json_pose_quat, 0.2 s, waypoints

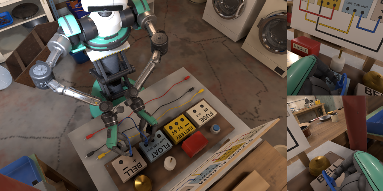R 752 -219 95, 64 43 -64, 58 -81 4, 1, tips 14 35 124, 16 58 125, 7 45 63, -10 43 56, -22 42 51. L 744 -124 94, 59 -50 -64, -69 -72 -9, 1, tips 17 -35 124, 16 -58 125, 7 -45 63, -10 -44 55, -22 -42 51. Base. Camera 1037 -317 982, -48 28 -83, 50 87 1
{"right": {"position": [0.752, -0.219, 0.095], "rotation": [0.114, -0.860, -0.283, -0.409], "gripper": 0.001, "thumb": [0.014, 0.035, 0.124], "index": [0.016, 0.058, 0.125], "middle": [0.007, 0.045, 0.063], "ring": [-0.010, 0.043, 0.056], "little": [-0.022, 0.042, 0.051]}, "left": {"position": [0.744, -0.124, 0.094], "rotation": [0.124, 0.831, -0.357, 0.409], "gripper": 0.001, "thumb": [0.017, -0.035, 0.124], "index": [0.016, -0.058, 0.125], "middle": [0.007, -0.045, 0.063], "ring": [-0.010, -0.044, 0.055], "little": [-0.022, -0.042, 0.051]}, "base": [0.000, 0.000, 0.000]}

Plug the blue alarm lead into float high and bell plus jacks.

{"right": {"position": [0.752, -0.219, 0.090], "rotation": [0.114, -0.862, -0.284, -0.405], "gripper": 0.000, "thumb": [0.016, 0.050, 0.119], "index": [0.018, 0.044, 0.120], "ring": [-0.011, 0.043, 0.056], "little": [-0.021, 0.042, 0.051]}, "left": {"position": [0.743, -0.125, 0.090], "rotation": [0.118, 0.830, -0.359, 0.409], "gripper": 0.000, "thumb": [0.018, -0.049, 0.119], "index": [0.018, -0.044, 0.119], "ring": [-0.010, -0.043, 0.055]}}
